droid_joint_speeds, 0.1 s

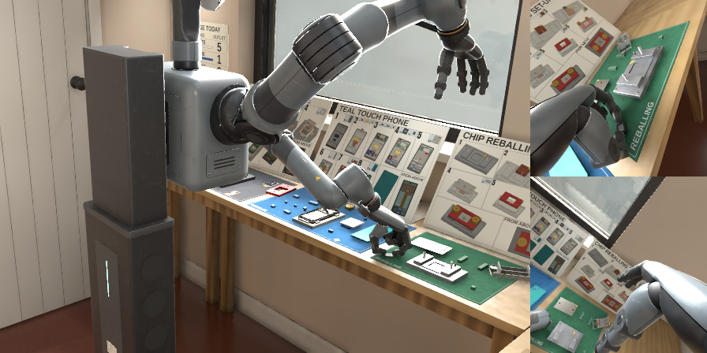R joints 51 133 -31 118 121 -61 18, 466 -422 437, 1 0 -100, 100 0 1, 96, tips 17 -13 122, 29 106 123, 6 107 125, -18 107 121. L joints 75 -8 -96 70 34 -57 81, 447 -312 2, 1 0 -100, -83 56 -1, 5, tips 17 -30 107, 25 -58 109, 6 -44 69, -13 -40 61. Torso joints 643. Base. Camera -720 -1128 667, 63 70 -32, 75 -66 3

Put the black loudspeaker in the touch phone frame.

[0.00, -0.01, 0.01, -0.01, 0.00, -0.01, 0.00, 0.00, 0.000, 0.000, 0.000, 0.000, 0.000, 0.000, 0.000, 0.000, 0.000, 0.000, 0.000, 0.000, 0.16, 0.07, -0.01, 0.13, 0.12, -0.03, 0.05, 1.00, 0.000, 0.000, 0.000, 0.000, 0.000, 0.000, 0.000, 0.000, 0.000, 0.000, 0.000, 0.000, -0.003, 0.000, 0.000, 0.00]
